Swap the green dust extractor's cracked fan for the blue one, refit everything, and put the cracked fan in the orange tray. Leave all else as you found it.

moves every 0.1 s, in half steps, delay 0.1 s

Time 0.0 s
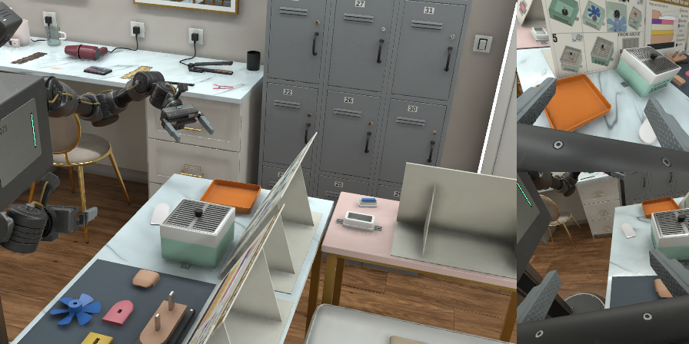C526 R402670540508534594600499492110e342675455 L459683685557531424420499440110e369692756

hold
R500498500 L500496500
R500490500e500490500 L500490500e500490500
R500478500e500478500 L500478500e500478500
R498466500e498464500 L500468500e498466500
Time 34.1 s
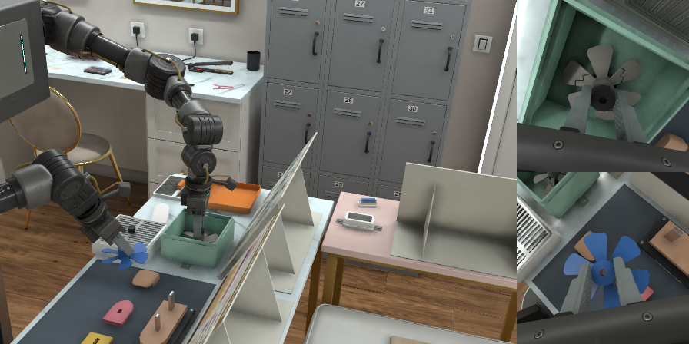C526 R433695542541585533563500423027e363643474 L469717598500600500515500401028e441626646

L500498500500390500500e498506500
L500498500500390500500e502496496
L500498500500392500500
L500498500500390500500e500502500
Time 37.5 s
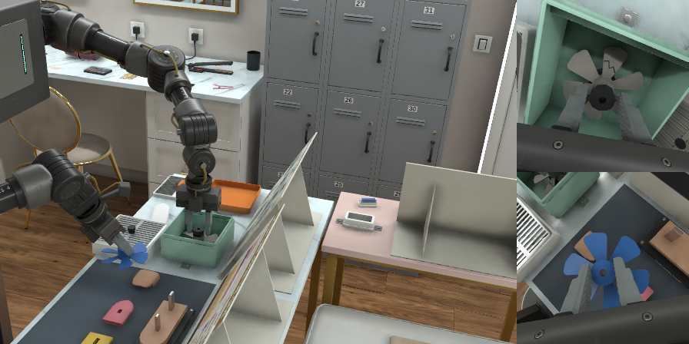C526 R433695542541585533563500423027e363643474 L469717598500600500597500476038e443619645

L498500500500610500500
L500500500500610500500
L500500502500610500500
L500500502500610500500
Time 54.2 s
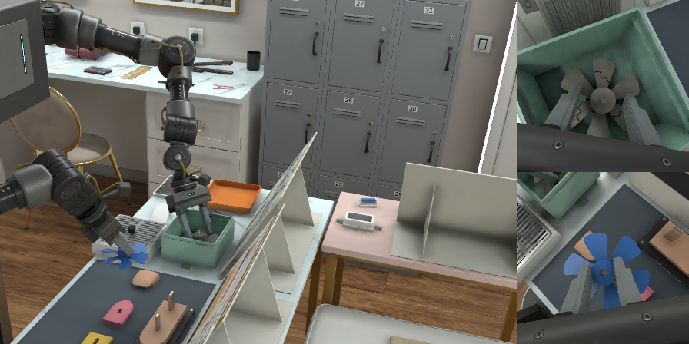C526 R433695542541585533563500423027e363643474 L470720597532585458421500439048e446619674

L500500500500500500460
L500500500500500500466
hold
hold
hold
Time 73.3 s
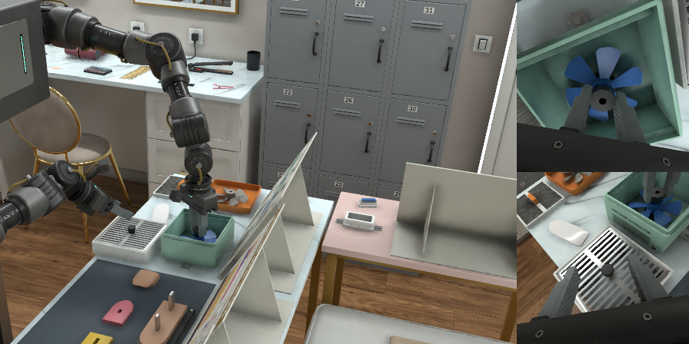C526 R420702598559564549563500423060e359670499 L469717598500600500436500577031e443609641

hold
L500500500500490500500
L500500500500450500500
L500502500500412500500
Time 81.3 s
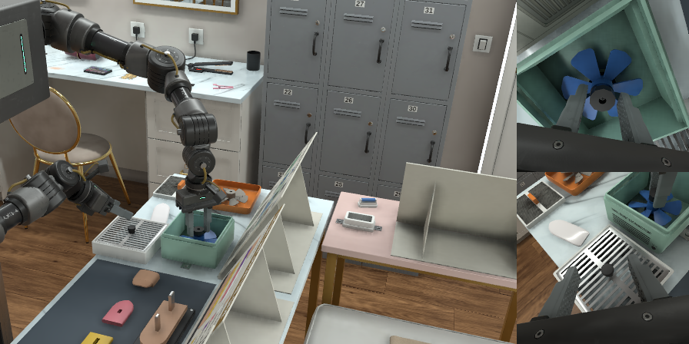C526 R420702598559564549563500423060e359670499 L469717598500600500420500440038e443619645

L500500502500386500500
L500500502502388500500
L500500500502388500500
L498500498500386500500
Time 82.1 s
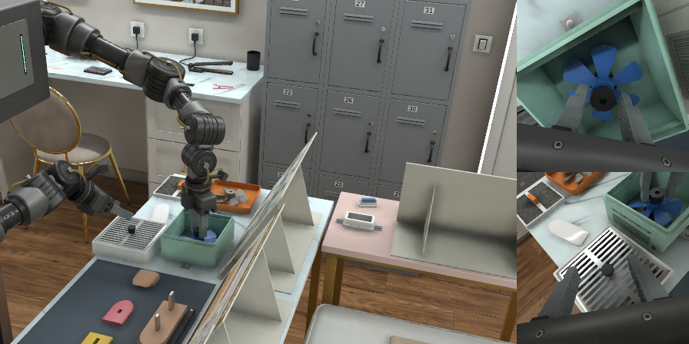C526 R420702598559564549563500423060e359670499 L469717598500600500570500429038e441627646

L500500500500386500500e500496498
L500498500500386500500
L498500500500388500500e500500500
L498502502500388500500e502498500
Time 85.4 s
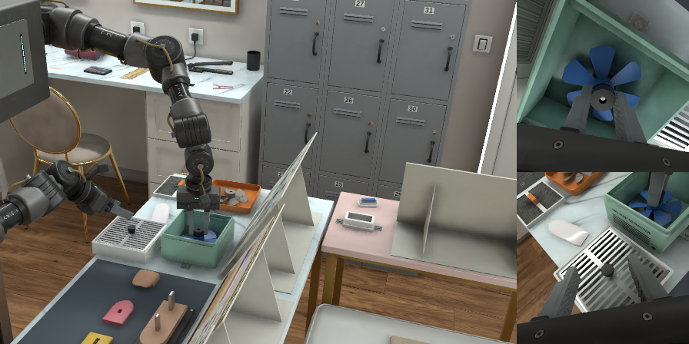C526 R420702598559564549563500423060e359670499 L469717598500600500400500508028e443611641

L500500500500612500500
L500500500500586500500
L500500500500544500500
hold
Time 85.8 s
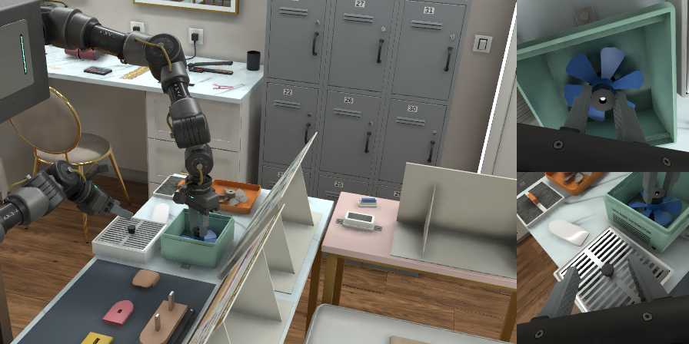C526 R420702598559564549563500423060e359671499 L469717598500600500434500575028e443609640

hold
hold
L500500500500498500510
hold
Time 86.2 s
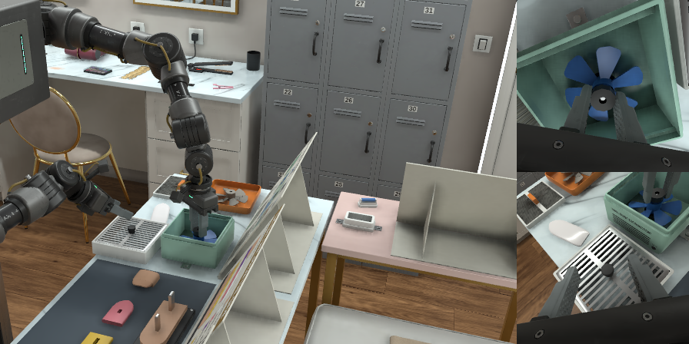C526 R420702598559564549563500423060e359671499 L469717598500600500435500576028e443609640

hold
hold
L500500500500490500500
L498500500500452500500
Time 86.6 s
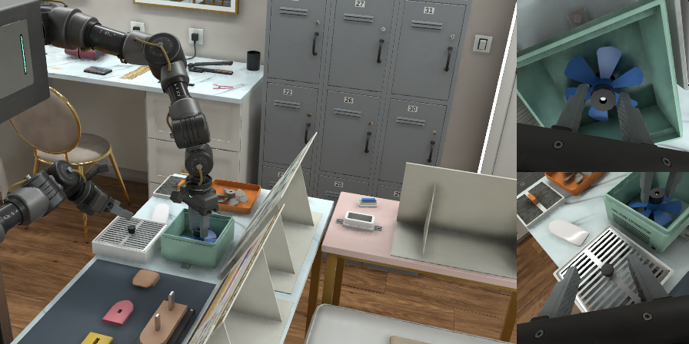C526 R420702598559564549563500423060e359671499 L469717598500600500435500576038e443609640

L498500500500412500500
L500500500500392500500
L502500502500386500500
L500500502500386500500
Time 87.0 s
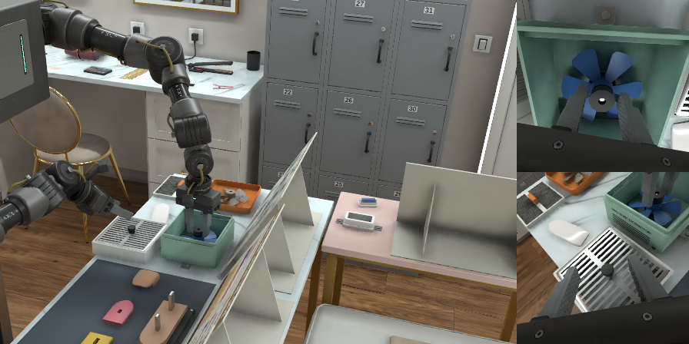C526 R420702598559564549563500423060e359671499 L469717598500600500403500525038e443614643

L500500500500386500500
L500500500500386500500
L500500500500388500500
L498500500500388500500
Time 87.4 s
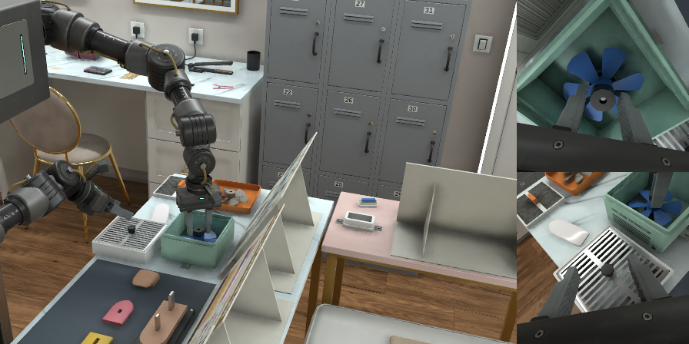C526 R420702598559564549563500423060e359671499 L469717598500600500415500448038e442620645

L498500500500388500500
L500500500500388500500
L500500502502386500500
L500500500502386500500
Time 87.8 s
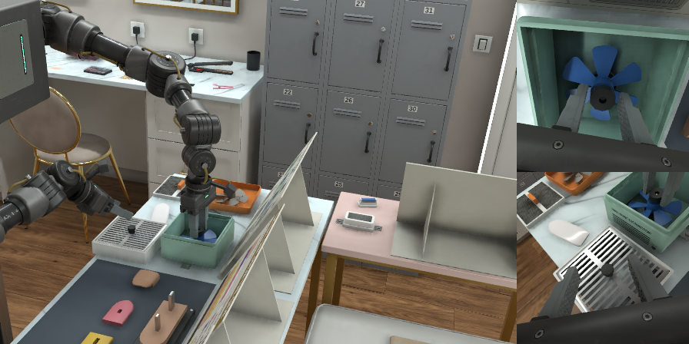C526 R420702598559564549563500423060e359671499 L469717598500600500467500405038e442623646

L500500500500386500500
L500500500500388500500e496510502
L500500502500388500500e500500500
L500500500500386500500
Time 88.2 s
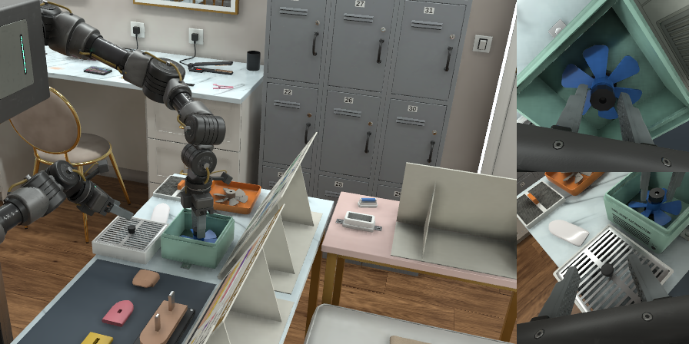C526 R420702598559564549563500423060e359671499 L469717598500600500546500411038e441627646

L500500500500386500500e500500498
L498500500500388500500
L500498498500386500500e500496498
L498500500500386500500e502496498
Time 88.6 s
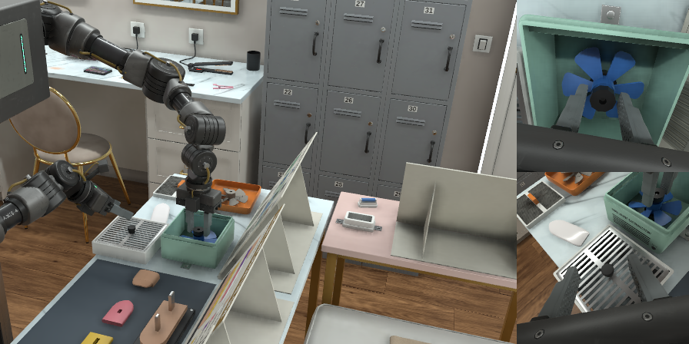C526 R420702598559564549563500423060e358670499 L469717598500600500595500470038e440627646

L500500500500398500500
L500500500500434500500
hold
hold
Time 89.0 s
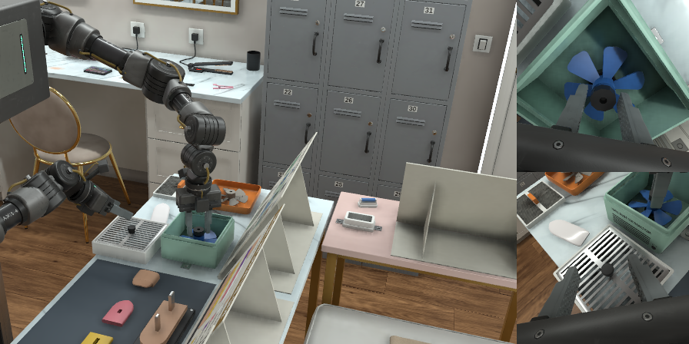C526 R420702598559564549563500423060e358670499 L469717598500600500593500537038e440628646

L498500502500500500462
hold
hold
L500500500
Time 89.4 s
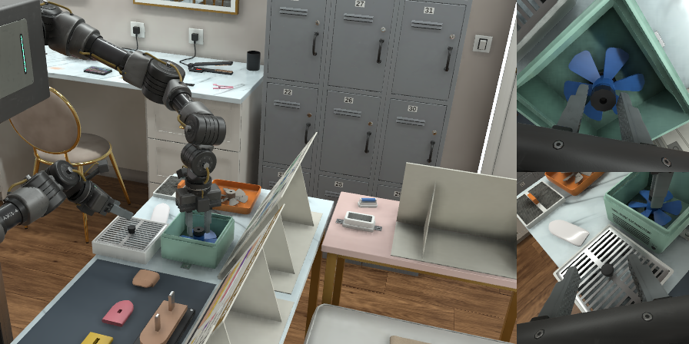C526 R420702598559564549563500423060e358670499 L469717598500600500592500539028e440628647

hold
hold
L500500500500512502500
L500500500500550502500
L500500500500590500500
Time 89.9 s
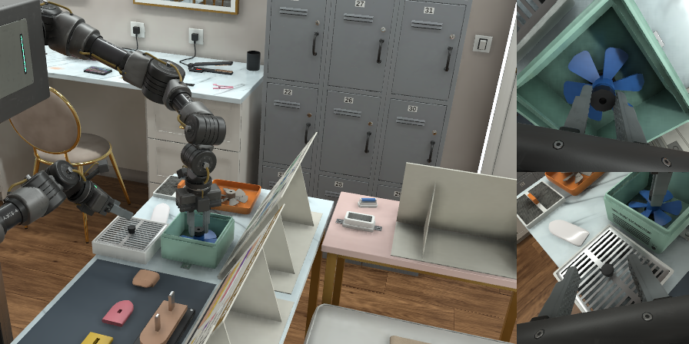C526 R420702598559564549563500423060e358670499 L469717598500600500595500532028e440627646

L500500500500612500500
L500500500500616500500e509472493
L500500500500618500500
L498500500502616500500
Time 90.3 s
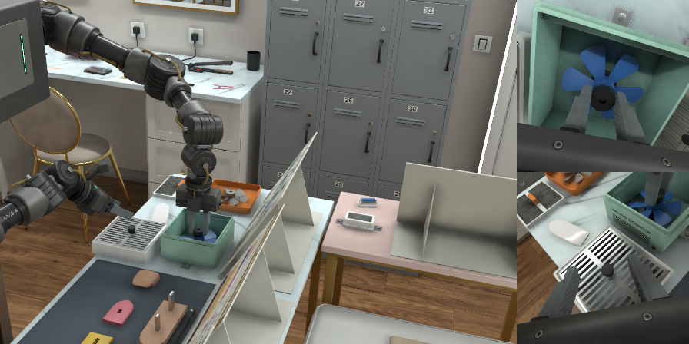C526 R420702598559564549563500423060e358670499 L469717598500600500594500467028e441624646

L498500500502616500500
L498500500502616500500
L498500500500618500500
L498500500500616500500
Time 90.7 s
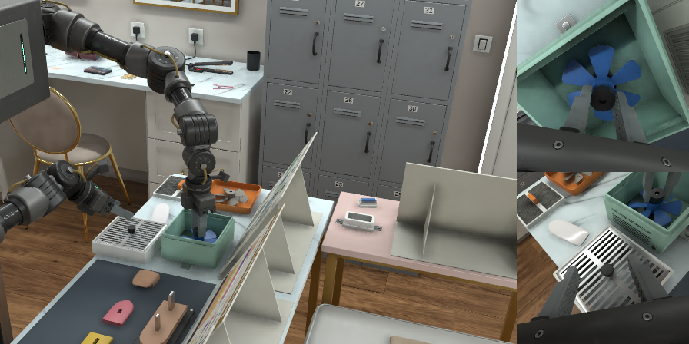C526 R420702598559564549563500423060e358670499 L469717598500600500540500409028e442619645

L498500500500618500500
L498500500500618500500
L498500500500616500500
L498500500500616500500
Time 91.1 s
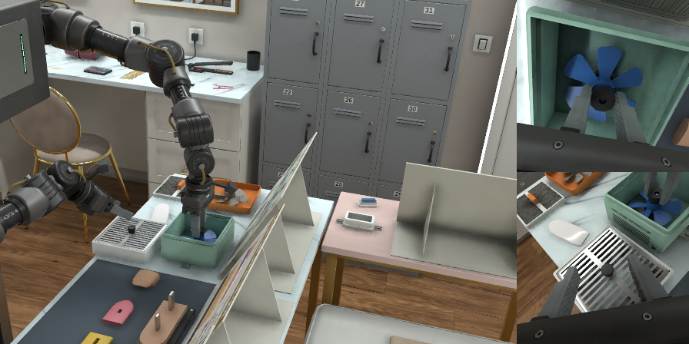C526 R420702598559564549563500423060e358670499 L469717598500600500461500408028e443614643

L498500500500618498500e503490492
L498500500500618498500e502500498
L498500500500616500500e500504500
L500500502500610500500e500504500
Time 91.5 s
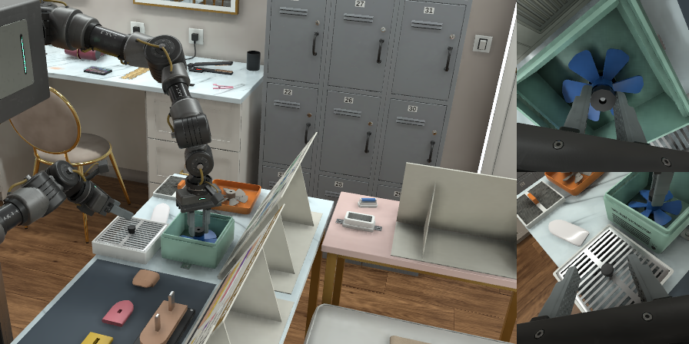C526 R420702598559564549563500423060e359671499 L469717598500600500403500476028e443611641

L500500502500592500500
L500500500500570500500e498496500
L500500500500560500500e497504506
L500500500500556500500
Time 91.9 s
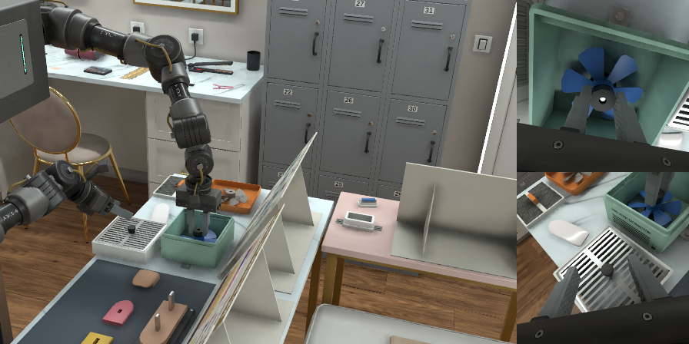C526 R420702597559564549563500423060e359670499 L469717598500600500405500531028e443611641

L500500500500556500500
L500500500500552500500
L500500500500534500500
hold
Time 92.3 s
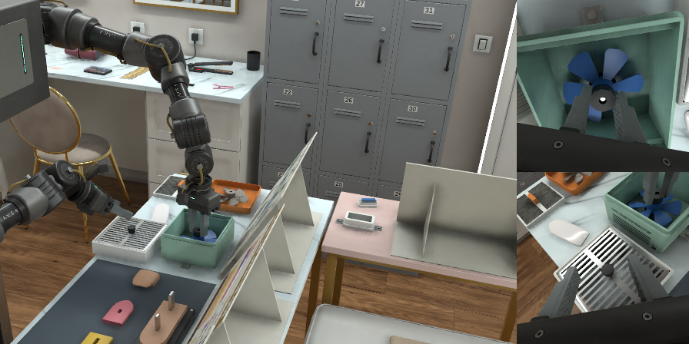C526 R420702598559564549563500423060e358670499 L469717598500600500423500564028e443610640

hold
L500500500500502500517
hold
hold
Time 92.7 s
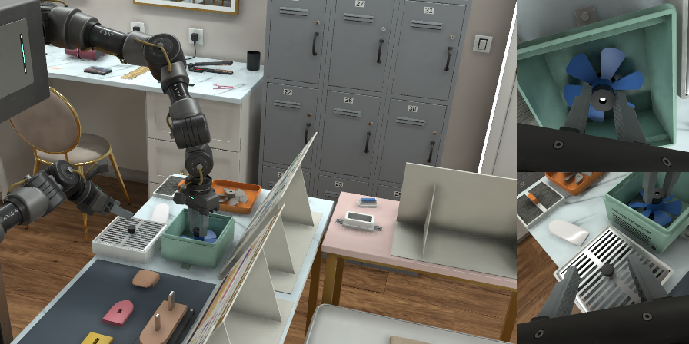C526 R420702598559564549563500423060e358670499 L469717598500600500427500568030e443610640

hold
hold
L500482500498498498500
L500454500496492496500
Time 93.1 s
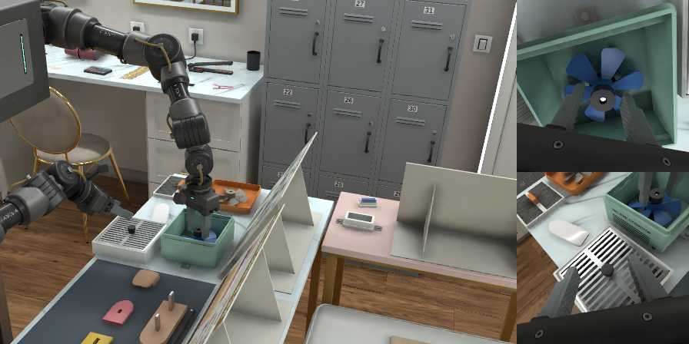C526 R420702598559564549563500423060e358670499 L469717598500600500427500568045e443610640

L502432500495482493500
L502428502493470491530
L499436512489460489500
L494448524487456487500
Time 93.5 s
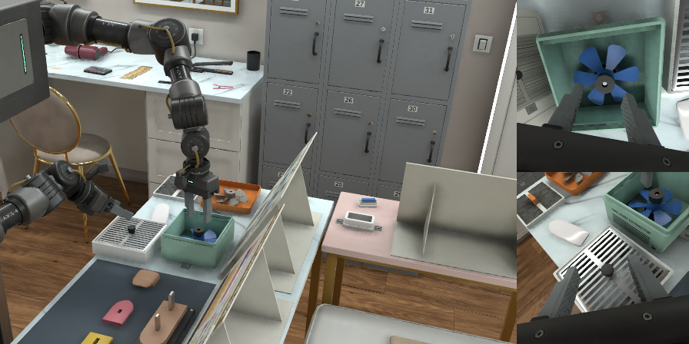C526 R420702598559564549563500423060e358670499 L469703598507600495416509553063e446599650

L488466543487456487500
L483484559485456487500
L477494578483452486500
L472498592479446486500
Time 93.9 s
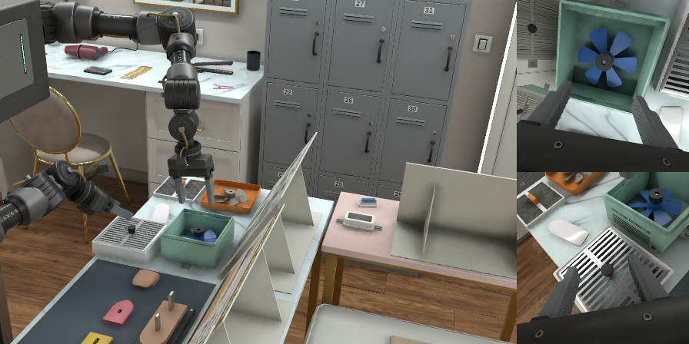C526 R420702597559564549563500423060e358670499 L466698609520597489405522522075e449597669

L469500602475442486500
L467500603473440486500
L466498605471440485500
L467498603469442487500
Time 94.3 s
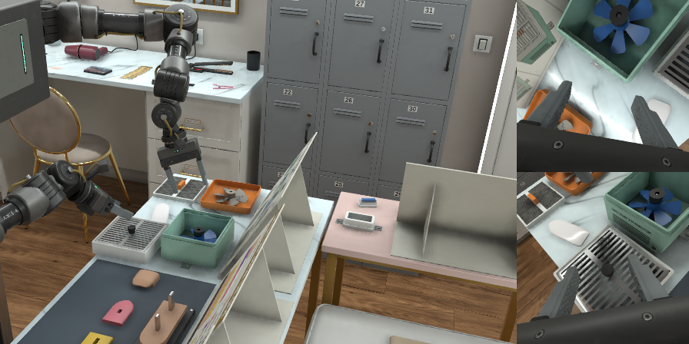C526 R420702598559564549563500423060e358670499 L460698627534593483406531483075e447600688

L467498603469444487500e450528628
L468498604467444487500e434532635
L469498602465446487500e410540648
L467500601463448489500
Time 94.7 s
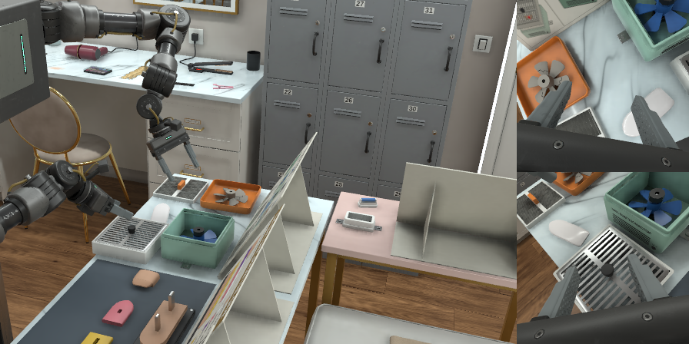C526 R420702598559564549563500423060e358670499 L454697648549584479425529441075e437606715

L469498596465452489500
L474496590467456489500
L477496580469460489500
L481500575469462489500
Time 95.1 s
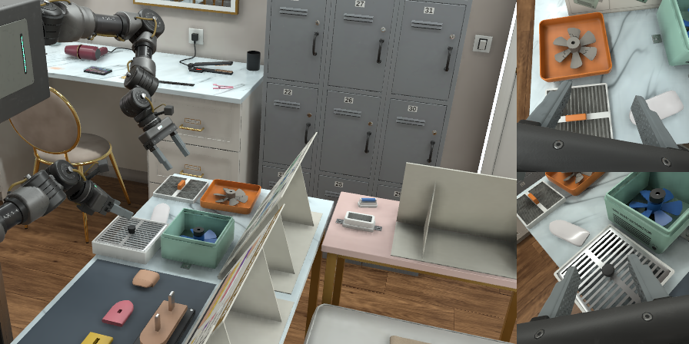C526 R420702598559564549563500423060e359670499 L446697669563575479455514412075e406616747

L486510567469466487500
L491532555477476488500
L494550540487488493500
L498556520494496495500
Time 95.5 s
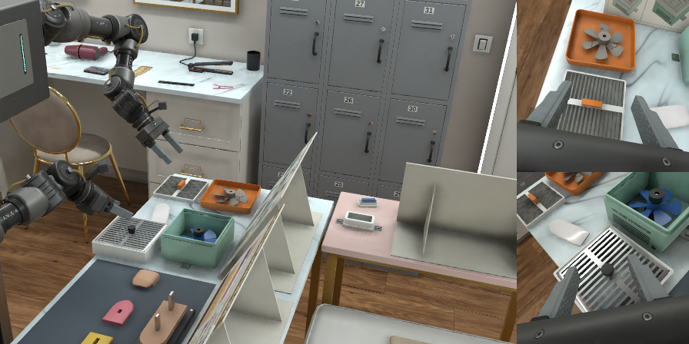C526 R420702598559564549563500423060e359670499 L444701680571568480471501404075e397620752

L499546506e514530483
L500528498e511520487
hold
hold
